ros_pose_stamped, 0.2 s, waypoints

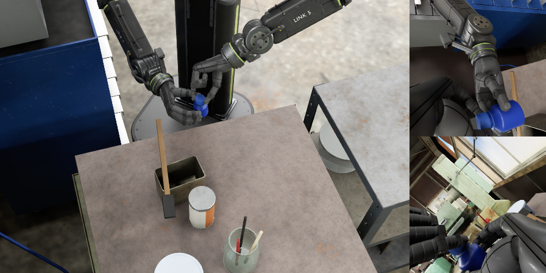R 441 253 308, -17 98 5, 99 17 -1, 32, tips 13 15 104, 18 60 105, 3 60 105, -10 58 103, -23 62 92. L 436 252 340, 73 8 -68, -9 100 2, 10, tips 13 -23 104, 13 -53 106, 6 -38 53, -8 -36 47, -19 -35 42. Camera 1146 614 1349, -50 -25 -83, -45 89 1
right_pose: {position: {x: 0.4405, y: 0.2533, z: 0.3075}, orientation: {x: -0.446, y: -0.527, z: -0.464, w: 0.555}}
right_gripper: {position: 0.0320}
right_thumb: {thumb_x: 0.0134, thumb_y: 0.0150, thumb_z: 0.1044}
right_index: {index_x: 0.0176, index_y: 0.0597, index_z: 0.1052}
right_middle: {middle_x: 0.0034, middle_y: 0.0595, middle_z: 0.1052}
right_ring: {ring_x: -0.0105, ring_y: 0.0583, ring_z: 0.1026}
right_little: {little_x: -0.0227, little_y: 0.0617, little_z: 0.0922}
left_pose: {position: {x: 0.4361, y: 0.2525, z: 0.3401}, orientation: {x: -0.036, y: 0.917, z: 0.026, w: 0.396}}
left_gripper: {position: 0.0100}
left_thumb: {thumb_x: 0.0126, thumb_y: -0.0227, thumb_z: 0.1039}
left_index: {index_x: 0.0127, index_y: -0.0529, index_z: 0.1058}
left_middle: {middle_x: 0.0056, middle_y: -0.0378, middle_z: 0.0531}
left_ring: {ring_x: -0.0083, ring_y: -0.0362, ring_z: 0.0469}
left_little: {little_x: -0.0186, little_y: -0.0354, little_z: 0.0425}

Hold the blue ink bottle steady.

right_pose: {position: {x: 0.4404, y: 0.2533, z: 0.3077}, orientation: {x: -0.446, y: -0.527, z: -0.465, w: 0.555}}
right_gripper: {position: 0.0149}
right_thumb: {thumb_x: 0.0144, thumb_y: 0.0401, thumb_z: 0.0974}
right_index: {index_x: 0.0176, index_y: 0.0496, index_z: 0.1023}
right_middle: {middle_x: 0.0034, middle_y: 0.0555, middle_z: 0.1032}
right_ring: {ring_x: -0.0105, ring_y: 0.0555, ring_z: 0.1016}
right_little: {little_x: -0.0227, little_y: 0.0585, little_z: 0.0922}
left_pose: {position: {x: 0.4362, y: 0.2527, z: 0.3400}, orientation: {x: -0.036, y: 0.917, z: 0.026, w: 0.396}}
left_gripper: {position: 0.0000}
left_thumb: {thumb_x: 0.0133, thumb_y: -0.0385, thumb_z: 0.0995}
left_index: {index_x: 0.0154, index_y: -0.0373, index_z: 0.0997}
left_middle: {middle_x: 0.0056, middle_y: -0.0378, middle_z: 0.0530}
left_ring: {ring_x: -0.0084, ring_y: -0.0363, ring_z: 0.0468}
left_little: {little_x: -0.0184, little_y: -0.0354, little_z: 0.0424}
